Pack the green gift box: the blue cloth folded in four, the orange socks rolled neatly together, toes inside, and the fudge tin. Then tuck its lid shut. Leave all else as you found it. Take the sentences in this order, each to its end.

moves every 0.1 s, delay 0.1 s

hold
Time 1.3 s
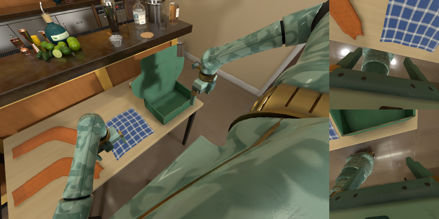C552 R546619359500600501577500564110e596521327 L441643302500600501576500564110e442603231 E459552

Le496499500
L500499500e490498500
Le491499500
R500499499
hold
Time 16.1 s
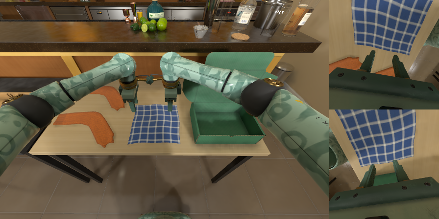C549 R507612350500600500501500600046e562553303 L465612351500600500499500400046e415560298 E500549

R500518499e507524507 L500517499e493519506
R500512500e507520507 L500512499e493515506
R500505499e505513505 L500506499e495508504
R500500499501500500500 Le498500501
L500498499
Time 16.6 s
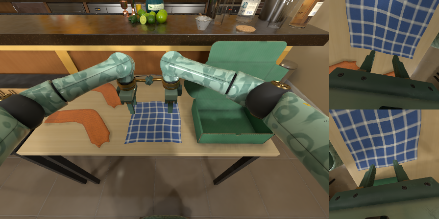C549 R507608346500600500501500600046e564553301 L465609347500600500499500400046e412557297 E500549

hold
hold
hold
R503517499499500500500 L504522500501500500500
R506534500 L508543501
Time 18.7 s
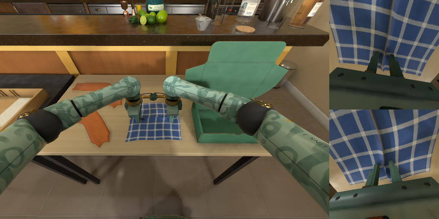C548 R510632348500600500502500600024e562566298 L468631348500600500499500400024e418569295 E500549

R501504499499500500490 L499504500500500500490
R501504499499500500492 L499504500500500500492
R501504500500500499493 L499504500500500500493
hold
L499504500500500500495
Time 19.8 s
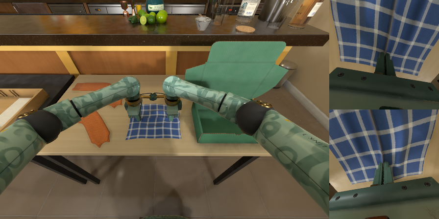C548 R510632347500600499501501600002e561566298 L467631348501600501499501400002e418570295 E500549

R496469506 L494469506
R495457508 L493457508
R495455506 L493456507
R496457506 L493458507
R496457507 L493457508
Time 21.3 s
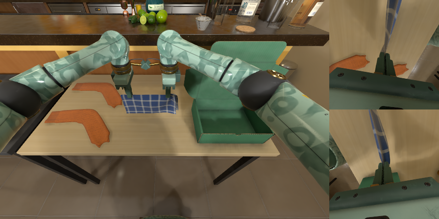C549 R505597353500600500501500600002e557547303 L462596354501600502499502400002e414550299 E500549

R502526484514501499500 L499525484513500501500
R502531477516500500500 L499529478516500500500
R501528475516500500500e529518494 L498526476516500500500
R501525473516500500500 L498523473516499500500
R502522470516500499500 L498520470517499500500
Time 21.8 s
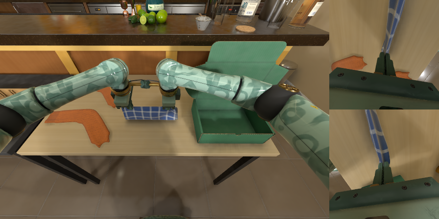C549 R505610343500596527502473596002e572557300 L462609343501596527499527404002e400561290 E500549

R502519468515500499500 L499518469517500500500
R501518467515500500500 L498517468516500501500
R501519468510500500500 L498518469511500500500
R502521468506500499500 L499521468506500500500
R502524468 L499523468
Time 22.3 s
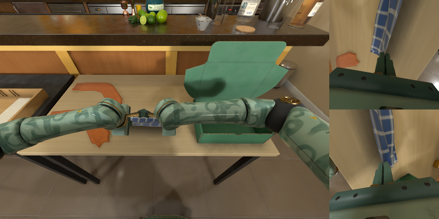C549 R504620326500588547502453588002e577564297 L462619327502588548499548412002e392570279 E500549

R501524467 L499523468
R501521465 L499520466
R501515465500500500524 L498514466500499501524
R501508477 L498508477
R501503491
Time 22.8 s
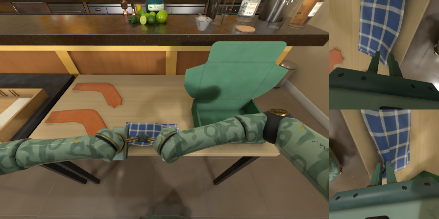C549 R505629311500588548502452588026e576571294 L461628311501587549499549413026e389576273 E500549

R500501498
hold
hold
hold
hold
R500481495494504500500 L501480500495504499500
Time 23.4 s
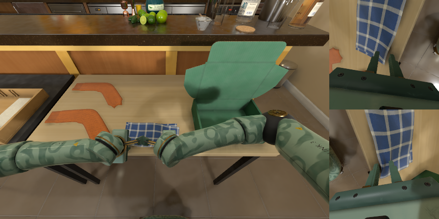C549 R504629310501588548502452588026e576572294 L461628311501588548499548412026e390577273 E500549

R499462491489509502500 L502462504489510499500
R495462492488517504500 L504463518487520500500
R493475495489525506506 L507476532486529500506
R490482498490530507500 L510482539486533499500
R487484500491531509508 L514484539487534499508
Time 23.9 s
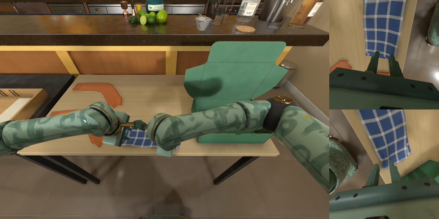C549 R502615307504595530531470590032e571559300 L463614321513595527469530410032e390564281 E500549

R484487502493532510500 L517486534489535500500
R482490503495532510509 L519489529490535501509
R479494505497533510500 L521494522490535502500
R478497507498533510508 L522498515491535503508
R479500510500533509500e484501501 L522501508493535504500
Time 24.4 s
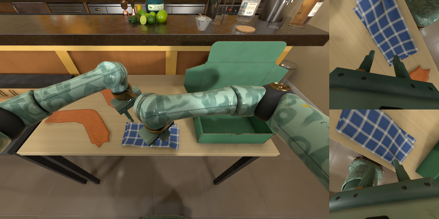C549 R491610310501598518585490552057e564554302 L475608337518598492416511447057e409560295 E500549

R479502513502534508509e483502500 L521502502494535504509
R482503516504534508500e484501500 L518503498495534505500
R485502517504532507500 L515503496495532505500
R491501511503520505500 L510502497497521504500
R497500504
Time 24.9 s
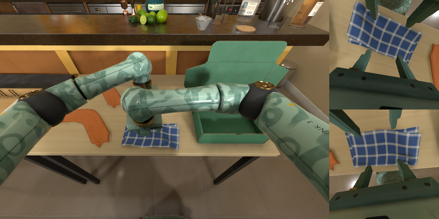C549 R483610317500598522600500499066e555553301 L483609336500597477400501501066e429558301 E500549

R500500500
hold
hold
R500499500500500500500
R501511498500501500500 L502511498500501500500
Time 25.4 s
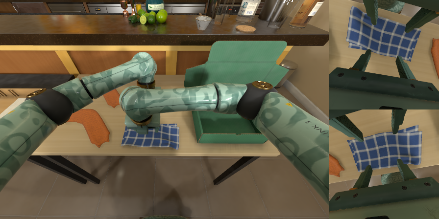C549 R483611317500597523600501499066e555554301 L483609337500597477400500501066e429558301 E500549

R504532496500502500500 L506532495500502500500
R505544495500502500500 L507544494500502500500
R503540496500502500500 L505540497500502500500
R501532497 L502532498
R500524499 L501524498
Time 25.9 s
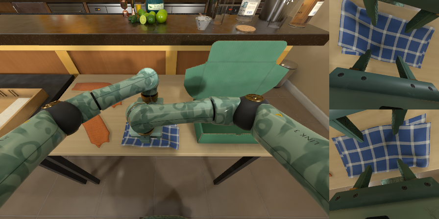C549 R484628316501597522600500495066e555565298 L486626335499597476400500505066e434569298 E500549

R500515500 L500515499
L500508499
hold
hold
R501509499499500500490 L500508499500500500490
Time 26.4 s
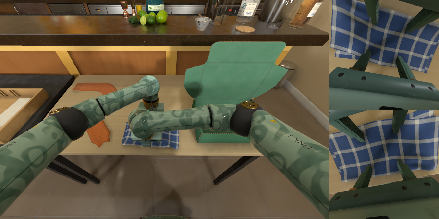C548 R484631317501597523600500495066e555567298 L486630336499597477400500505066e435570298 E500549

R501509499499500500490 L500508499500500500490
R501509499499500500490 L500508499499500500490
R501509500499500500490 L499508499499500500490
R501509500499500500490 L499508499499500500490
R501509500499500500490 L498508499499500500490
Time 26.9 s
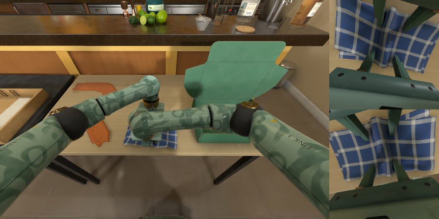C548 R484631317501597523600501495046e555567299 L486630336499598478400500505042e435570298 E500549

R501509500499500500490 L498508499499500500490
R501509500499500500490 L499508499499500500490
R501509500500500500490 L499508499499500500490
R501509500500500500490 L499508499499499500490
R501509500499500500490 L499508499499499500490
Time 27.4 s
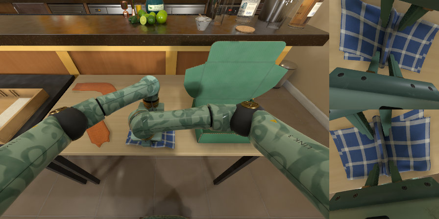C548 R484631317500597524600501495020e555567299 L486630336499597478400500505019e435570298 E500549

R501509500499500500490 L499508499499500500490
R501509500499500500491 L499508499499500500493
R501509500499500500494 L500508499499500500494
R500509500499501500494 L500508499499500500494
R501509500499501500495 L500508500500500500495
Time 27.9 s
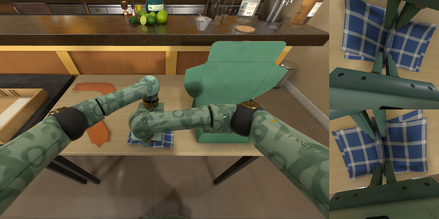C548 R484631317500597524600501495010e555567299 L486630336499597477400500505010e435570298 E500549

R501509500499500500495
R501509500499500500495
hold
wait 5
R500486500 L499485500
R500463500 L499462500
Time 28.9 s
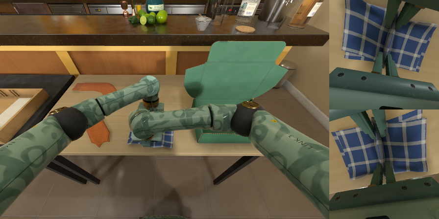C548 R484631316500597523600501495008e556565299 L486630335499597478400500505009e434569299 E500549

R500448500 L499446501
R502445497500499499500 L501444499500499500500
R509452496500493499500 L504451497499493500500
R517462495499486499500e522480503 L507460495499486500500
R525477492499479500500e534496500 L511475492499479500500
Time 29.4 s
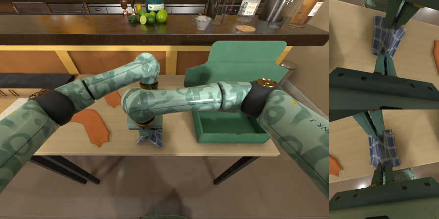C549 R488604315498597523600501505007e562549302 L487603334502597477400500495004e429554302 E500549

R530489490499474500500e541506496 L514488488500474500500
R533498490499472499500e543512492 L514496486500472500500
R533500492499471499500e543514489 L515497486500471500500
R533501492499472499500 L516498484499471500500
R533500493500472500500 L517498483499471500500
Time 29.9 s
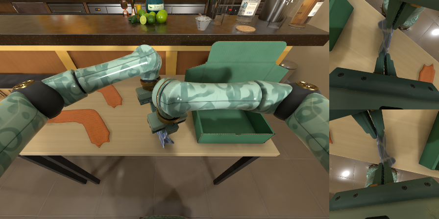C549 R503601311488597520587501549003e584555298 L494600327511597480412500452004e425552302 E500549

R532499494500472500500 L518498483500471500500
R533500494499471499500 L520498481500470500500
R534500494499471499500 L522498479500470500500
R534500494500472500500 L524499478500471500500
R534500494500471500500e530507476 L526498477500471499500
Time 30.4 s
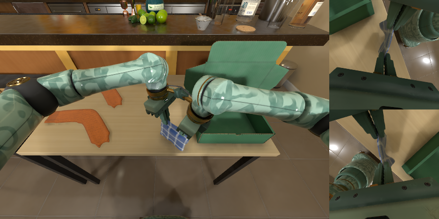C549 R521601308479597511551501586003e604559286 L505600318519597489449500414004e426549303 E500549

R534500494500471499500e527505477 L527498476500471499500
R533500495500471499500e524502478 L528498476499471500500
R529500496500473499500 L527499477499473500500
R518500497500483499500 L517499485500483499500
R506500499 L506499494500494499500
